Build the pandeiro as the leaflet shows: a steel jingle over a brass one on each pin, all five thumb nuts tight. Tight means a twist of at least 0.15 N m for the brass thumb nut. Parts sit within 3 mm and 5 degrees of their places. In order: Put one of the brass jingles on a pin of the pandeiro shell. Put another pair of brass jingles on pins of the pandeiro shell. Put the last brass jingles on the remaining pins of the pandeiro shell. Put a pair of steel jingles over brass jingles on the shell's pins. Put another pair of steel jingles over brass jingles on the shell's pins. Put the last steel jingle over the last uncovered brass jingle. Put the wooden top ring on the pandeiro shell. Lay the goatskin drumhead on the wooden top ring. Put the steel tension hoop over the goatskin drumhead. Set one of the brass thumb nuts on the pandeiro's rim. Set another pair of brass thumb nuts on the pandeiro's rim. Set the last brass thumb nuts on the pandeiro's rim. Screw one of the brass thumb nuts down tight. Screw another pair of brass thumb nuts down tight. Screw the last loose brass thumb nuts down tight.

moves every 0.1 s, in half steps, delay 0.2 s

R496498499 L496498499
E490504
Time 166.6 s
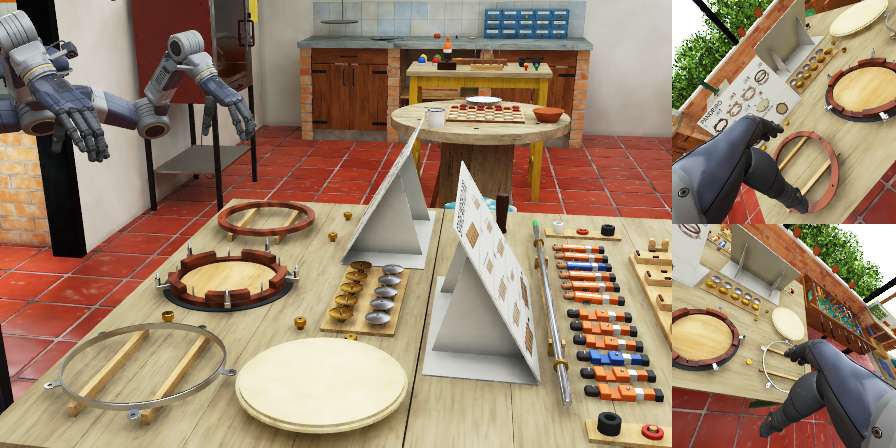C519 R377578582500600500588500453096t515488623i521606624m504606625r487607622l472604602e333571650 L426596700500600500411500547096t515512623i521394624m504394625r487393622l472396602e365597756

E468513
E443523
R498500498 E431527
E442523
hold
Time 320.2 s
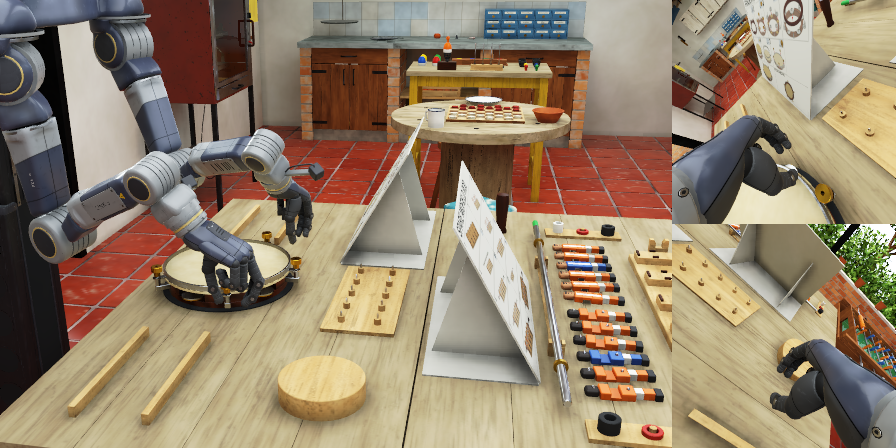C519 R452628523500600501600500491031t515524625i523570625m506570625r490540566l479539560e370613558 L474635618500600500463500407031t515476624i524431626m506430626r490460566l479461559e406607640

B502489500
hold
hold
hold
hold
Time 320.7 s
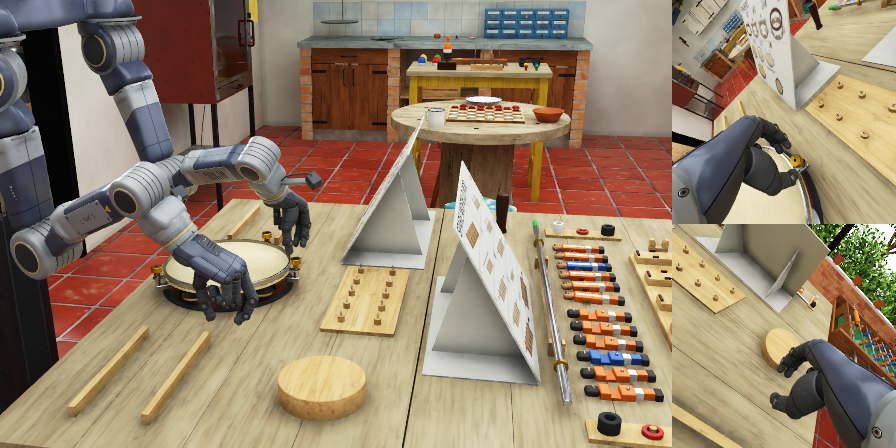C519 R452628515500600500600500492031t515524625i523570625m506570625r490540566l479539560e369613551 L473635611500600499463499407031t515476624i524431626m506430626r490460566l479461559e406607634

hold
hold
hold
hold
L499500504
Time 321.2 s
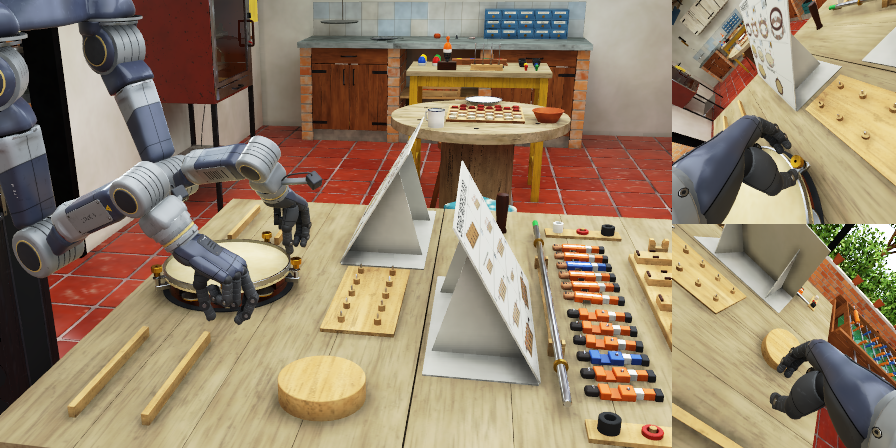C519 R452628514500600500600500491031t515524625i523570625m506570625r490540566l479539560e369613551 L473635609500600500463500407031t515476624i524431626m506430626r490460566l479461559e406607633

L499500504
hold
L498500502
hold
hold
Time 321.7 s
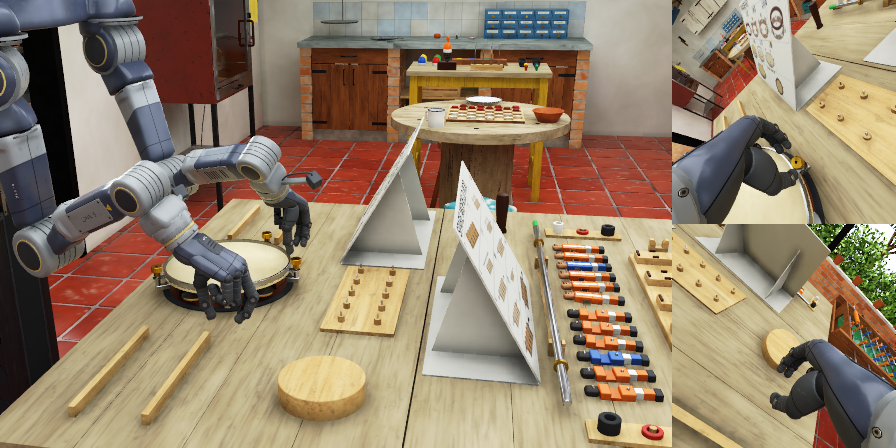C519 R452628514500600500600500491031t515524625i523570625m506570625r490540566l479539560e369613551 L473636610500600500463500407031t515476624i524431626m506430626r490460566l479461559e406607634

hold
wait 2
L498514500t500499500i500501500m500501500
L500530502500498500500
L498534502
L498528500
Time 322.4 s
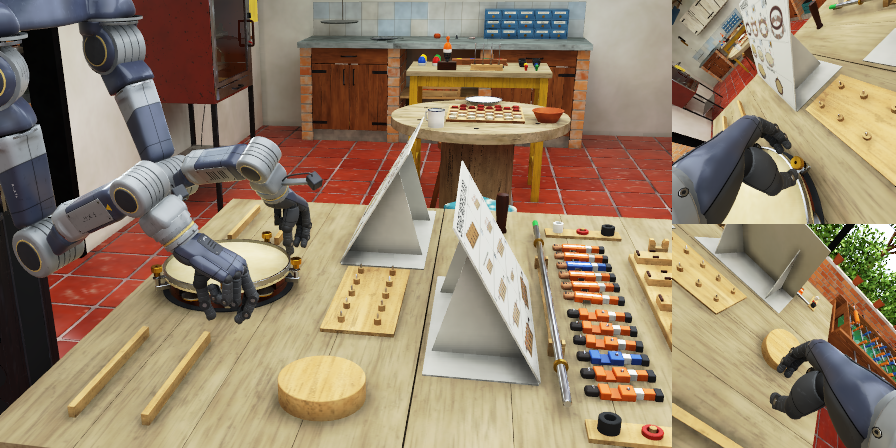C519 R452628514500600500600500491031t515524625i523570625m506570625r490540566l479539560e369613551 L474638610500600500463500407031t515476624i524431626m506430626r490460566l479461559e405607634

L498516500
hold
hold
Lt500496500i500505500m500505500
L500500502t500488500i500512500m500512500
Lt500491500i500509500m500509500
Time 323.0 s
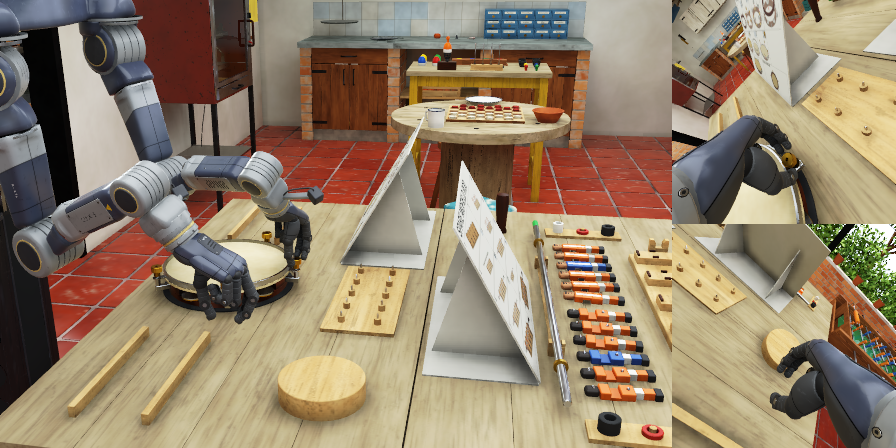C519 R452628514500600500600500491031t515524625i523570625m506570625r490540566l479539560e369613551 L474643610500600500464500407028t515475624i524432626m506432626r490460566l479461559e404608634

L498498500500502500500t500495499i500502499m500502499
L498500500500510500500t501489496i499502498m500502497r500500497l500500498
L498502502500524500500t502482493i498506497m500507495
L499500504500556500500r500500497l501500497
L499500504500586500500t501482494i499509497m500509497r500500497
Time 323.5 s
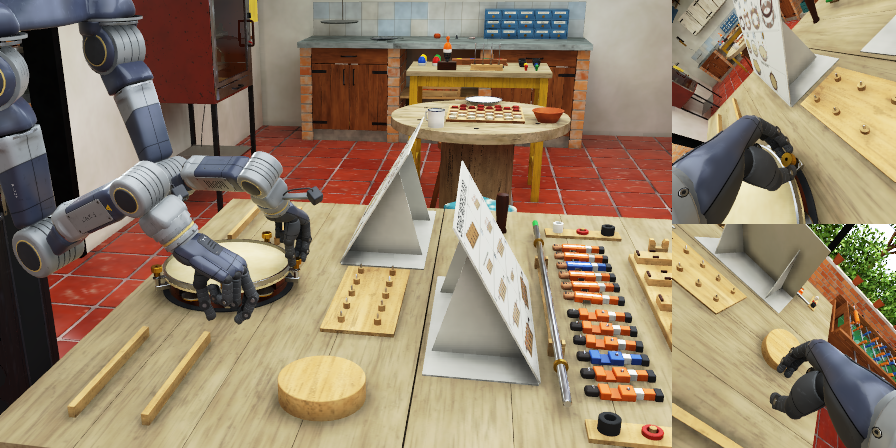C519 R452628514500600500600500491031t515524625i523570625m506570625r490540566l479539560e369613551 L474643610500600500455500410015t516469624i523439625m506438625r490460564l479461558e403608635

L499500504500602498500r500500497l501499498
L499498504500604498500t500482494m499508497r500500497l500500498
L498498502500604498500r500500497l500500498
L498500502500602500500l500500498
L498498502500598498500r500499497l500499498
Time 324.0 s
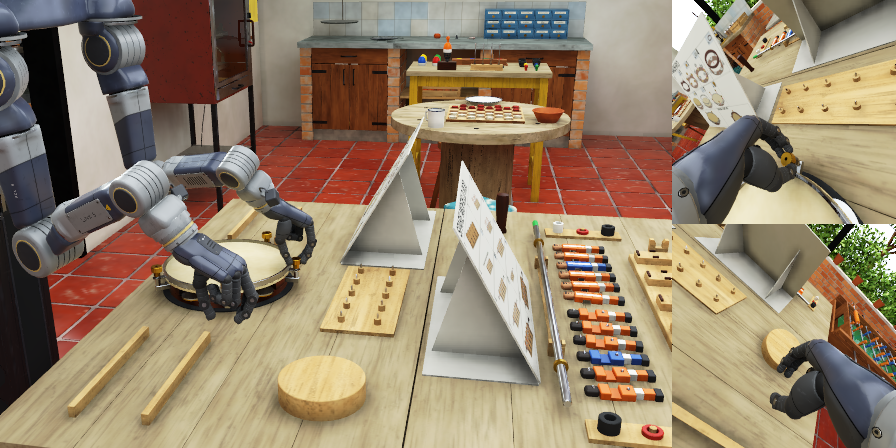C519 R452628515500600500600500491031t515524625i523570625m506570625r490540566l479539560e369613551 L474643610499600500402499479014t516469624i524440625m506439625r490460560l479460554e385614648

L498498502498594498500
L498498502498592498500
L500498502498594498500t499482494r500499499l500499499
L500498502500598500500
L500498502500602500500
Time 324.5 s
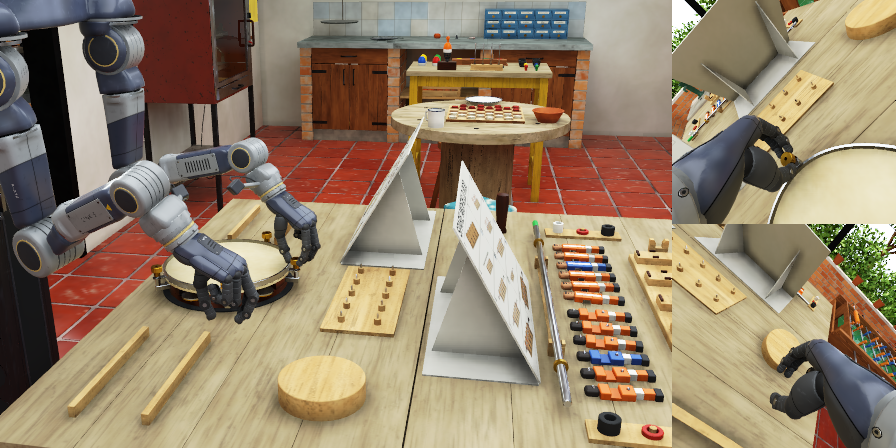C519 R452628515500600500600500491031t515524625i523570625m506570625r490540566l479539560e369613551 L474643610500600500416499555014t516468624i524440625m506439625r490459557l479459552e384614649

L500498502498604500500r499499499l500499499
L500498502498606500500
L500498502498606500500
L500498502498606500500
L500498500498606500500
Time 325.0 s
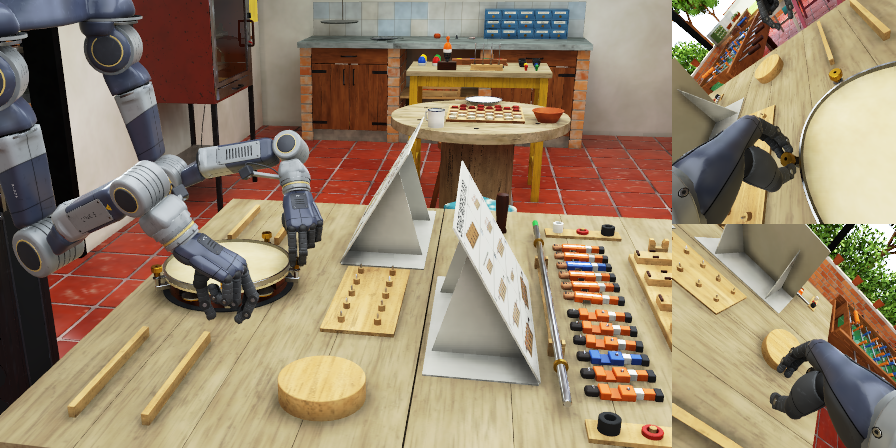C519 R452628515500600500600500491031t515524625i523570625m506570625r490540566l479539560e369613551 L474644610500600501506499600014t516468624i524440625m506439625r490458556l478458551e406608651

L500498500498606500500
L500498500498606500500
L498498500500606500500
L498498500500606500500
L498498500500606500500
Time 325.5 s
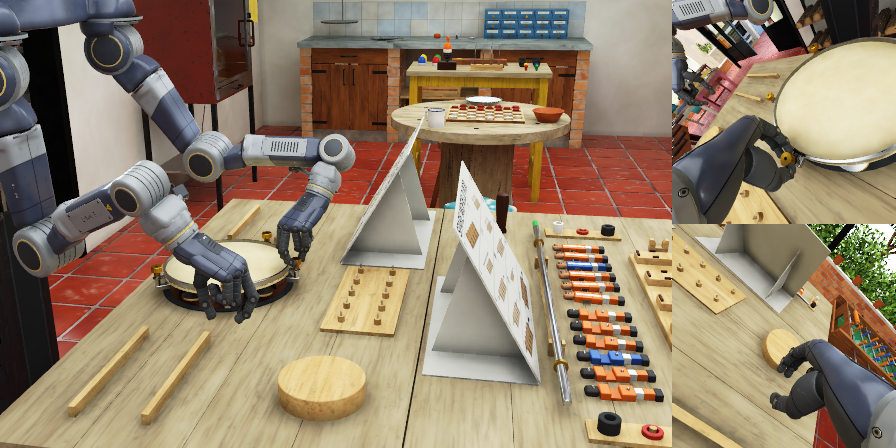C519 R452628515500600500600500491031t515524625i523570625m506570625r490540566l479539560e369613551 L474644610500600500581500558014t516468624i524440625m506438625r490458556l478458551e429594648

L498496500500604500500t499483495r500499500e543446469
L498496500500604500500e539450482
L498498500500584500500e529462491
L498498500500544500500
hold
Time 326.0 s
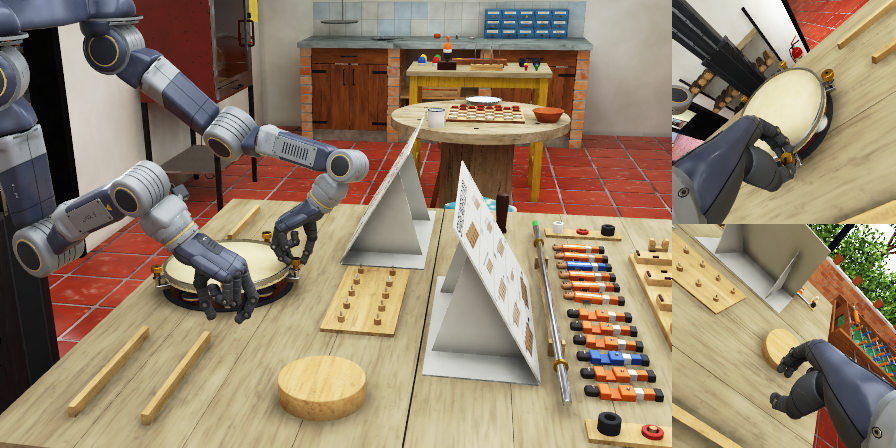C519 R452628515500600500600500491031t515524625i523570625m506570625r490540566l479539560e369613551 L474644610500600500594500466014t515468624i524440625m506438625r490457556l478458551e439581642

hold
L496498501t499486495i499506498m500507497
L496498501500496500500t500495498i500502499m500503499
L496498501500478500500t500501500i500499500m500499500
L496498501500456500500t500502500i500498500m500498500
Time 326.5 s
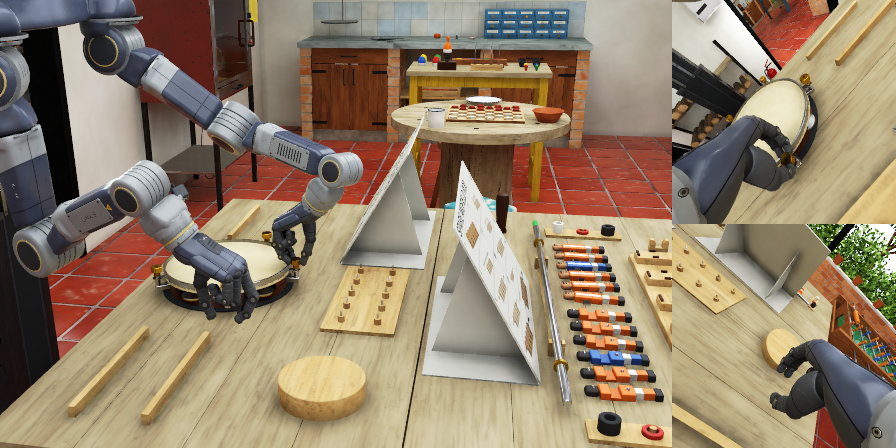C519 R452628515500600500600500491031t515524625i523570625m506570625r490540566l479539560e369613551 L474643610500600500590500456014t515468624i524440625m506438625r490457556l478458551e440581642

L496498501500426500500t500503500i500497500m500497500
L496498501500400500500t500503500i500496500m500497500
L498498502500390500500
L498498502500390500500r500501502l500501501e454550556
L498498500500390500500i500499500m500499500r500500504l501502505
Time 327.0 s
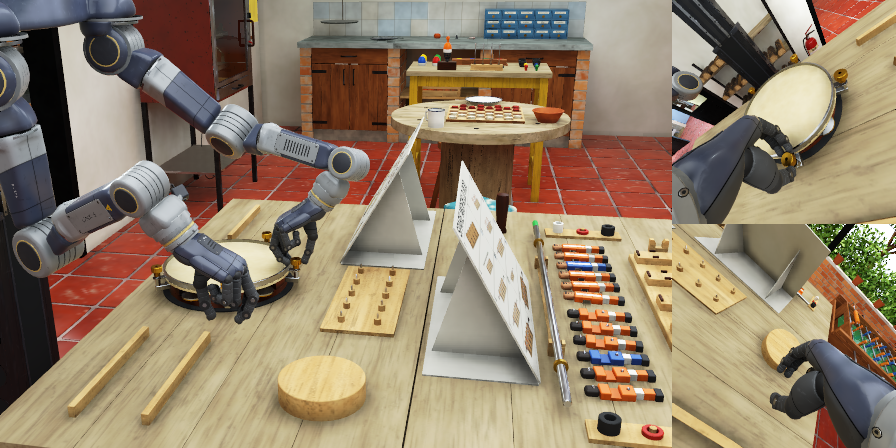C519 R452628514500600500600500491031t515524625i523570625m506570625r490540566l479539560e369613551 L474643610500600500598500517022t514472624i524436625m506434625r490457556l478458551e435587650

L496500501500388500500t501501500i500499500r500501504l500502503
L496500501500388500500r500502507l501502505
L498498500500388500500l500500503
L498498500500390500500
L498500500500390500500i500499500r500500502l500500502
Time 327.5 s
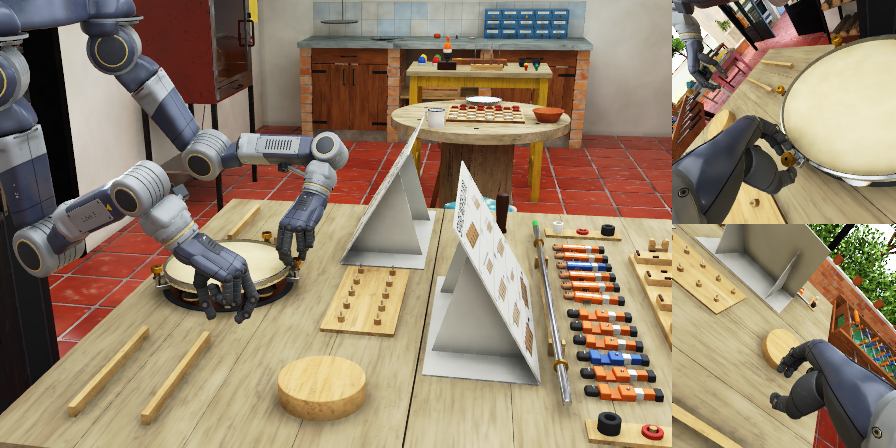C519 R452628515500600500600500491031t515524625i523570625m506570625r490540566l479539560e369613551 L474643610500600500534500594025t515474624i524434625m506433625r490459562l478460556e413604659

L498500498500390500500
L496498499500390500500r500500501
L496498499502392500500l501500501
L498500498502394500500
L500500498502400498500
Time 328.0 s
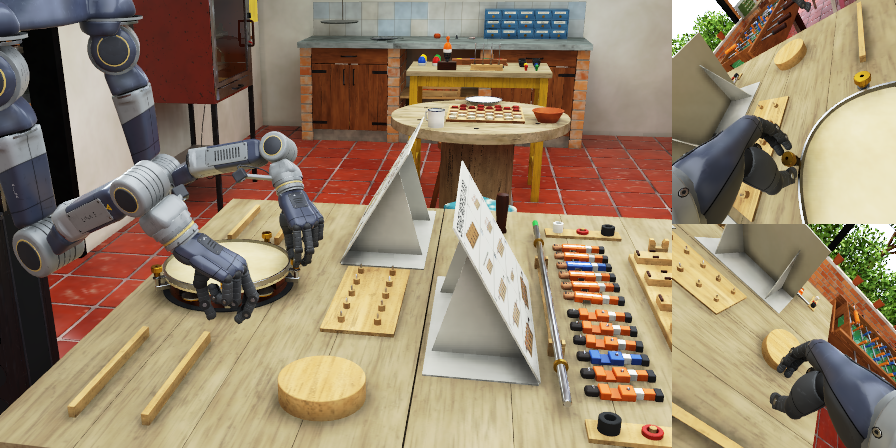C519 R452628515500600500600500491031t515524625i523570625m506570625r490540566l479539560e369613551 L474643611499600500428499570026t515474624i524433625m506433625r490460566l478460559e387613653

L498500498502404498500l500501501
L497500496502406500500
L499500496502406500500e538498487
L500500498502402500500
L497500496502396502500
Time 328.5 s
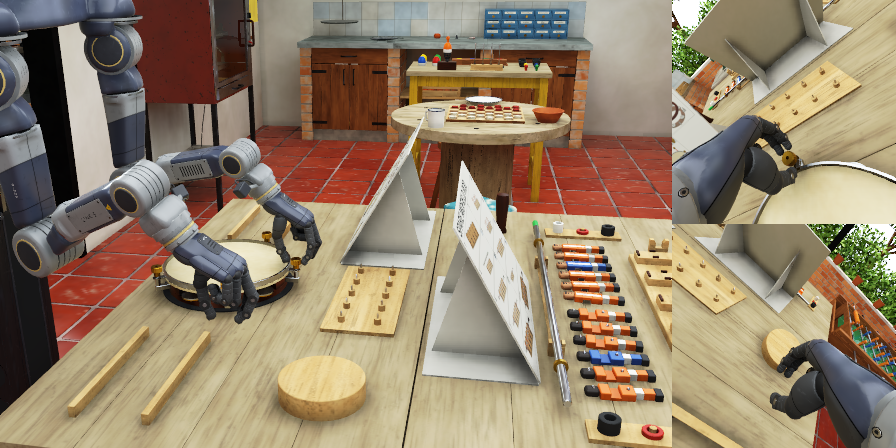C519 R452628515500600500600500491031t515524625i523570625m506570625r490540566l479539560e369613551 L474643611500600499401500486026t515474624i524433625m506433625r490460566l478461560e385614650

L500500498502392502500
L500498498502390502500
L498496498502402502500
L495496497502444502500
L496498499502482502500
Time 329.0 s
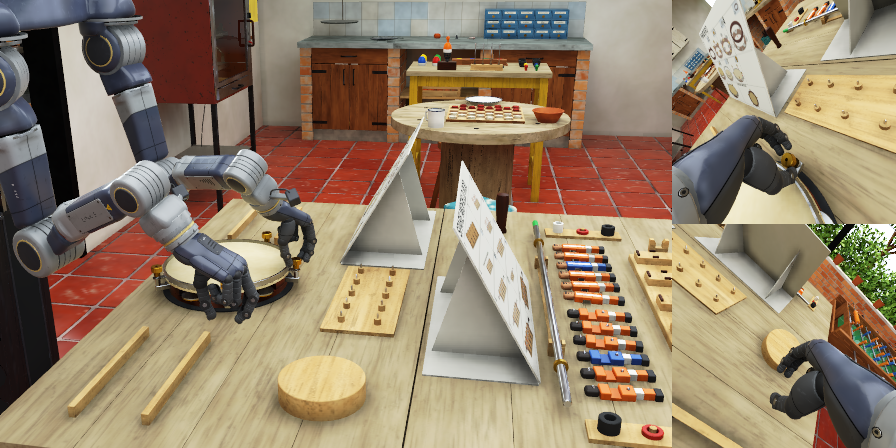C519 R452628514500600500600500491031t515524625i523570625m506570625r490540566l479539560e369613551 L474643610501600499449499414026t515474624i524433625m506433625r490460566l478461560e405608639

L496498501
hold
Lt500495500i500504500m500505500
Lt500492500i500508500m500507500
Lt500495499i499501500m500502499l500500499
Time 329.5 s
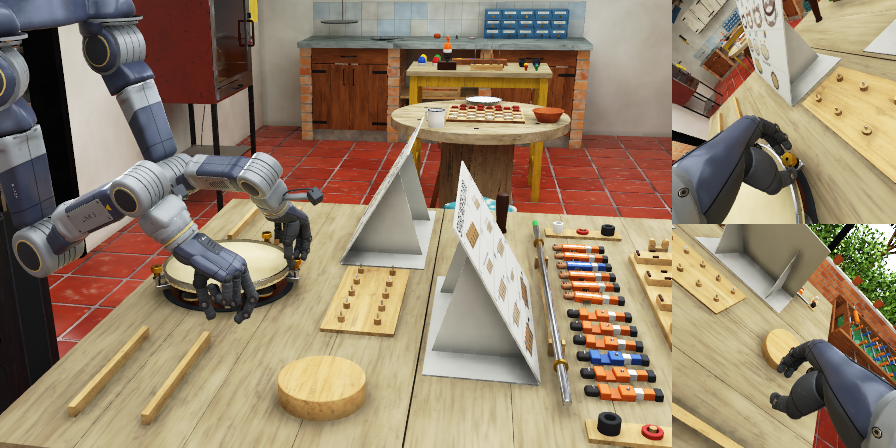C519 R452628515500600500600500491031t515524625i523570625m506570625r490540566l479539560e369613551 L474643610500600500464500407026t515474624i524433625m506433625r490460566l478461560e407607637

Lt500502500i499502500m500503500
L498498500500508500500i500504500m501500500l501500500
L498498500500526500500i500503500m500499500
L498500500500550500500t500499500i500499500m500501500
L498500502498580500500t501491498i499502499m500505498r500500499l500499499
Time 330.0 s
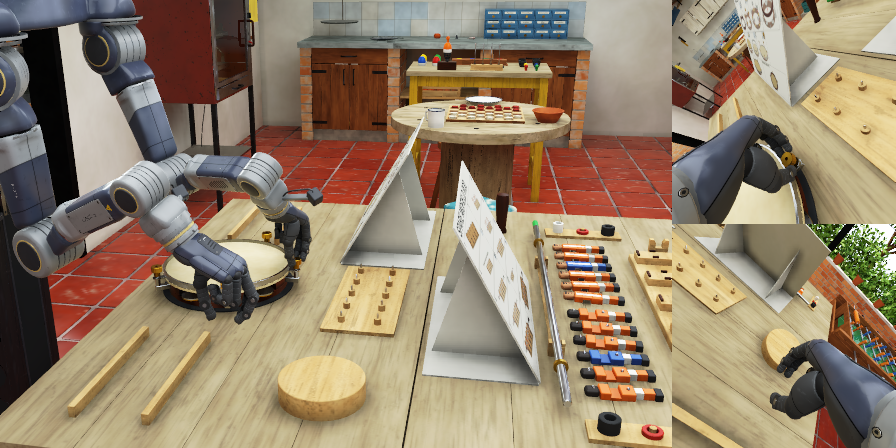C519 R452628514500600500600500491031t515524625i523570625m506570625r490540566l479539560e369613551 L474643610500600500459500409019t515472624i524438625m506437625r490460566l479461559e405608638

L498500500498600500500t501484496i499506498m500508497r500500497l500500497
L496498501500610498500t502480494i499509497m500509496
L496498501500610498500t501482494r500500497l501500497
L498498500500602498500i498510497m499509497r500500497l501499497
L500498500500596498500
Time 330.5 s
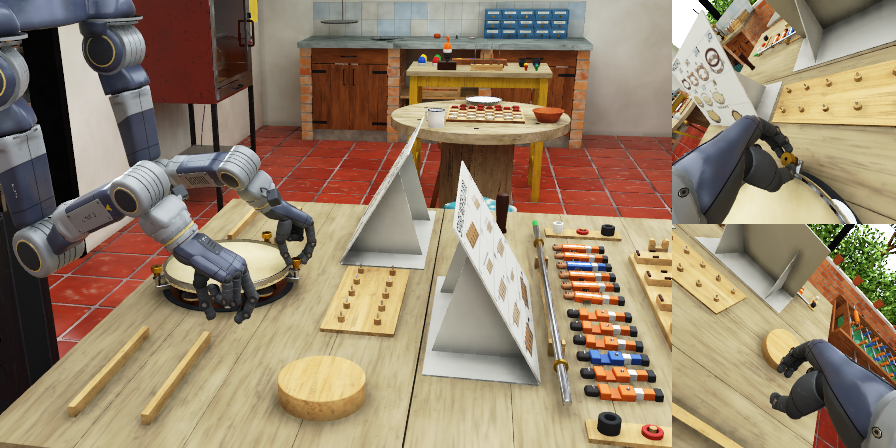C519 R452628515500600500600500491031t515524625i523570625m506570625r490540566l479539560e369613551 L473643610499600500405499470014t516468624i524438625m506439625r490460563l479461557e386613649

L500498500500594498500t499484495r500500497l500500498
L498498500500592498500r500499497l500500498
L498498500500596500500
L498498500500604500500
L498498500498610500500t499483494r500499498l500499498e584484525
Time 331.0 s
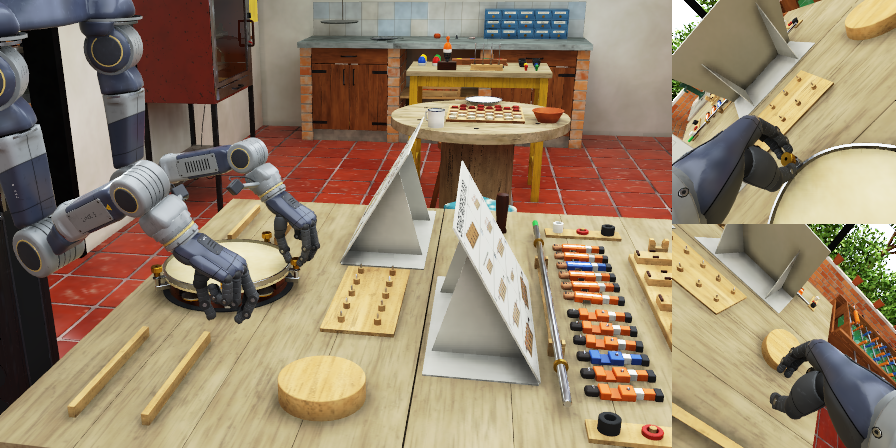C519 R452628515500600500600500491031t515524625i523570625m506570625r490540566l479539560e369613551 L474643610500600501416500555014t517468624i523439625m505440625r490460559l479460553e384614651

L498498500498614500500
L498498500500614500500
L498498498500612500500t498482494m501507497r499499499l500499499
L498498498500612500500e612442513
L498498498500614502500
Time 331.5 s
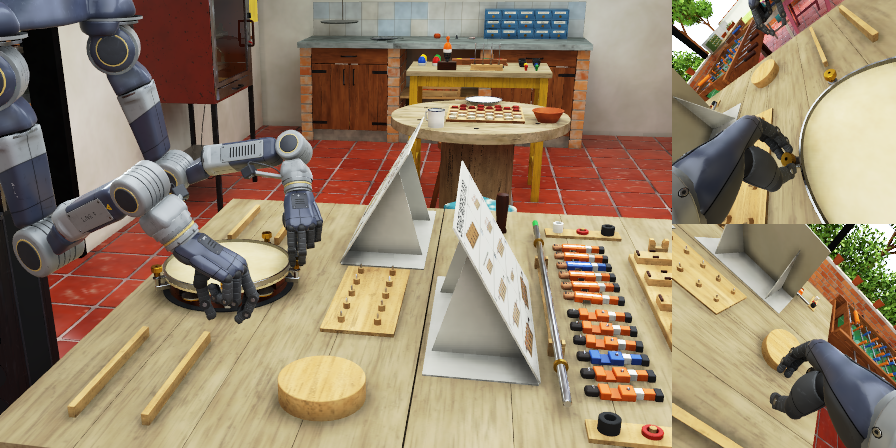C519 R452628515500600500600500491031t515524625i523570625m506570625r490540566l479539560e369613551 L474643610501600500504500600013t517468624i523439625m505441625r490458557l478459551e409606657

L498498500500614502500
R498500498 L498498498500612500500
L498498498502612500500
L496498499502612500500
L496496501502612500500
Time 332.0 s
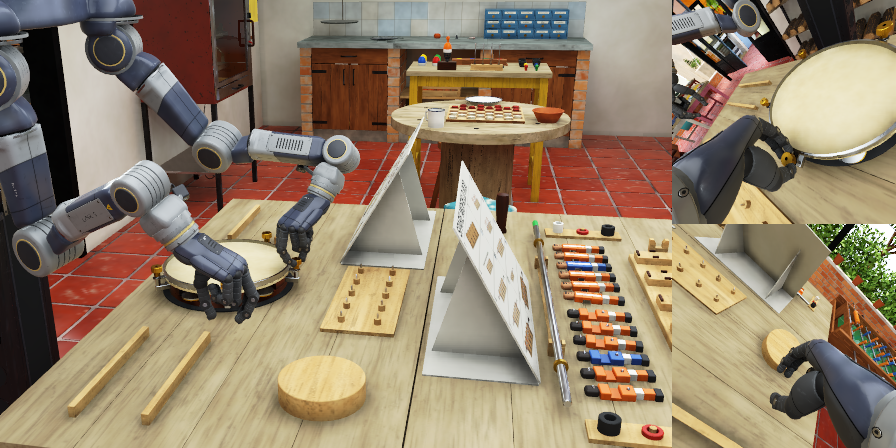C519 R452628515500600500600500491031t515524625i523570625m506570625r490540566l479539560e369613551 L474644610501600499588500547014t516468624i523439625m506440625r490458556l478458551e433589651

L498496500502614500500
L498498500502592500500e518472468
L496496501504548499500t497483494i499509497r500499499
hold
hold
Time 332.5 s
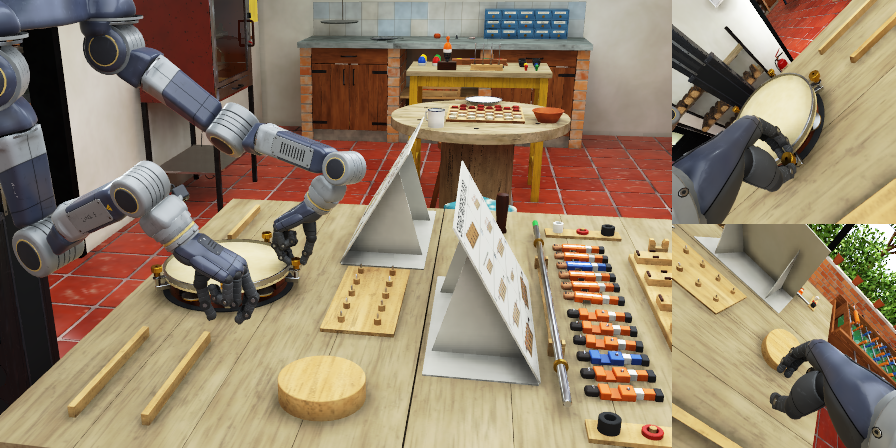C519 R452628514500600500600500491031t515524625i523570625m506570625r490540566l479539560e369613551 L474643610500600499591500458014t516468624i524439625m506440625r490458556l478458551e439581642

hold
hold
hold
L494496499
hold
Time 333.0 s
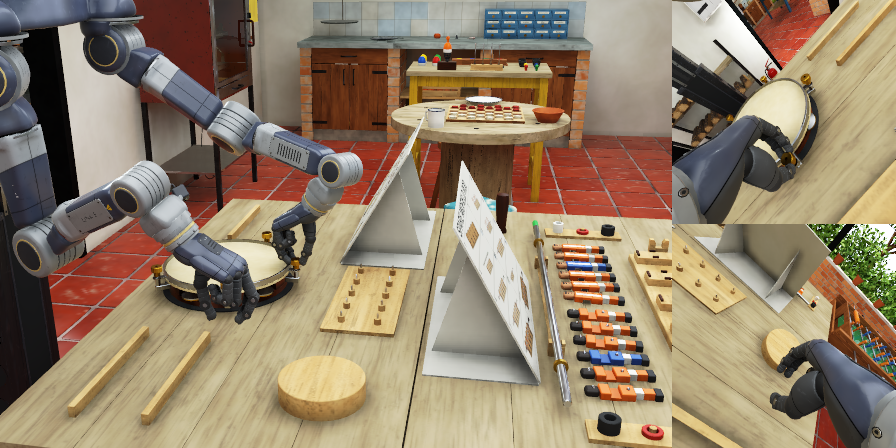C519 R452628514500600500600500491031t515524625i523570625m506570625r490540566l479539560e369613551 L474643610500600500590500456014t515468624i524439625m506439625r490457556l478458550e440581642

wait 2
Lt499490497i499504499m500505498
L494496503500496500500t500499500i500501500m500501500
L494496503500480500500t500501500i500499500m500499500
L496496501500456500500t500502500i500497500m500497500e504498511
L496498501500426500500t500502500i500496500m500496500
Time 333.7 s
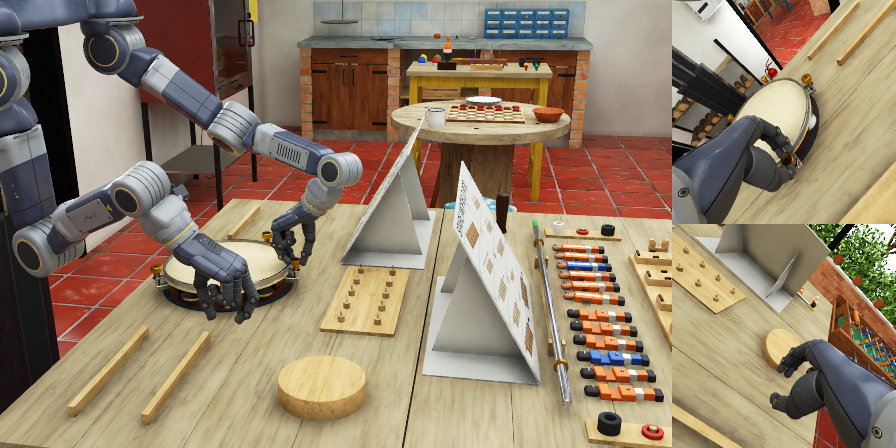C519 R452628514500600500600500491031t515524625i523570625m506570625r490540566l479539560e369613551 L473643610500600500591500458016t515470624i524439625m506439625r490457556l478458550e439581643

L498498502500402500500t500502499i500496500m500496500
L498500502498390500500m500497500
L496498503498388500500i500498500m500497500r500501501l500501501
L496498503500388500500r500501502l501503503
L498498500500390500500t500500501i499499500r500502506l500501504
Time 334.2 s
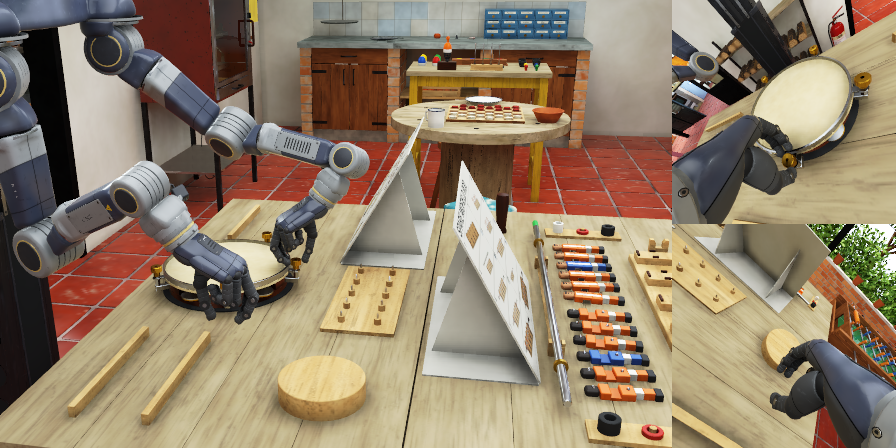C519 R452628514500600500600500491031t515524625i523570625m506570625r490540566l479539560e369613551 L473643610500600500588500547025t515474624i524434625m506434625r490457556l478459551e432590654

L498500500500390500500i499499500r500501504l501501504
L498500500500388500500r500503504l501500506e401560517
L498498500500388500500r500502503
L498498500500390500500r500501503
L496500499500390500500l500500502
